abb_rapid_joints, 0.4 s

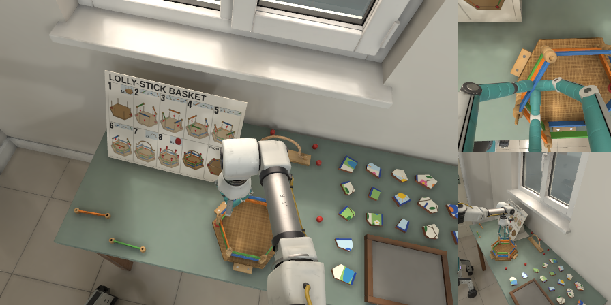R joints 62 42 -77 68 -108 78 -42, 590 -266 95, -1 -2 -100, -37 -93 2, 0, tips 0 -8 198, 4 3 199, -3 3 199. Torso joints 457. Base. Camera 287 -320 972, 46 12 -88, 36 -93 6
MoveAbsJ [62.4,42.3,-77.1,68.5,-107.9,77.7,-42.2], vmax, fine, tool0;
g_MoveTo 0.0;
Set_thumb [0.0,-7.7,197.5];
Set_index [3.9,2.7,198.7];
Set_middle [-2.8,2.8,198.7];
Set_torso [457.3];
Set_base [0.0,0.0,0.0];

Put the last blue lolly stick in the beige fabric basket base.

MoveAbsJ [62.3,42.2,-77.1,68.3,-108.0,77.5,-42.3], vmax, fine, tool0;
Set_thumb [0.0,-8.7,197.5];
Set_index [3.9,2.7,199.7];
Set_middle [-2.9,2.9,199.7];
Set_base [0.0,0.2,0.0];
